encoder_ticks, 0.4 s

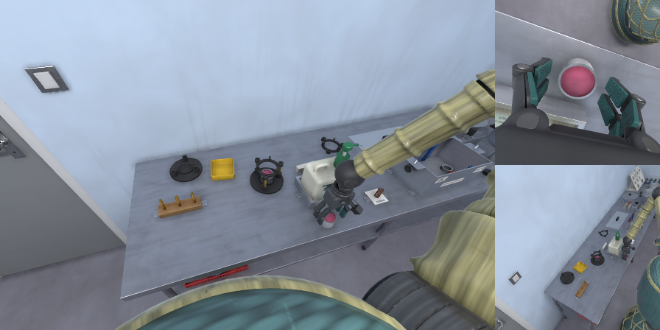R joints 149 53 -17 134 -101 -32 57, 423 -465 49, -1 0 -100, 4 100 0, 84. Torso joints 703. Base. Head -20 46. Camera 127 -28 753, 66 -23 -71, -34 -94 0
3746,2651,1857,3570,900,1688,2699,84,703,0,0,2048,1825,2566

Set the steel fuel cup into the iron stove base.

3733,2659,1864,3566,885,1688,2710,84,703,0,0,2048,1825,2566
